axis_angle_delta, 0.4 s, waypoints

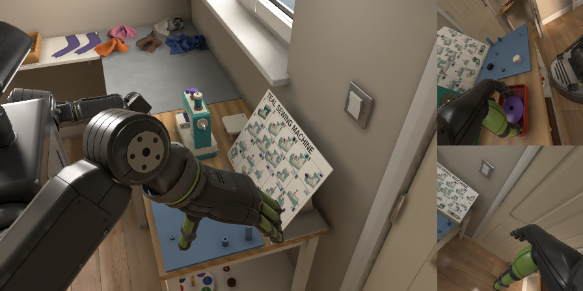R 359 -335 511, 0 0 -100, 100 0 0, 96, tips 15 -12 123, 21 106 124, 4 106 125, -13 107 122, -28 104 102. L 325 398 25, -1 1 -100, -46 89 1, 66, tips 15 -6 124, 24 -87 126, 6 -87 125, -10 -40 66, -21 -39 60. Base. Camera 261 -632 930, 22 73 -64, 96 -30 -1

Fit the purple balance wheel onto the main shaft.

right position: 0.0 0.0 0.0
left position: 0.0 0.0 -0.6; rotation: 0.43 -0.84 0.33 0.1; gripper: 6.5; thumb: 0.0 0.0 0.0; index: 0.0 0.0 0.0; middle: 0.0 0.0 0.0; ring: 0.0 0.0 0.0; little: 0.0 0.0 0.0
base: 0.0 0.0 0.0
